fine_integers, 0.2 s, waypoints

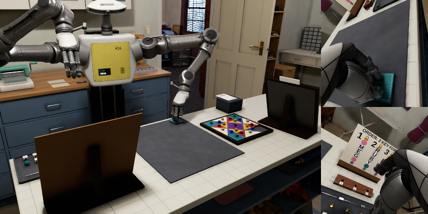R 531 -239 1188, 0 0 -100, 100 0 0, 104, tips 9 -10 133, 25 112 135, 7 113 135, -11 113 131. L 403 283 852, 0 0 -100, -71 70 0, 14, tips 16 -36 135, 25 -66 135, 7 -67 135, -11 -44 71. Base. Camera 1603 -327 1423, -86 37 -35, 39 92 0
53123,-23854,118788,-22197,-22209,22,10370,876,-996,13308,2489,11224,13492,652,11268,13535,-1138,11307,13135,40267,28347,85169,12084,-28979,-21,1431,1609,-3585,13455,2549,-6599,13548,714,-6673,13508,-1092,-4360,7100,0,0,0

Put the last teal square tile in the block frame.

53112,-23862,118790,-22202,-22211,6,10370,877,-993,13308,2491,11222,13493,654,11266,13535,-1140,11305,13136,40272,28390,84895,12084,-28992,-12,0,1650,-4357,13297,2549,-6099,13548,714,-6173,13508,-1091,-4368,7100,-5,-17,-8
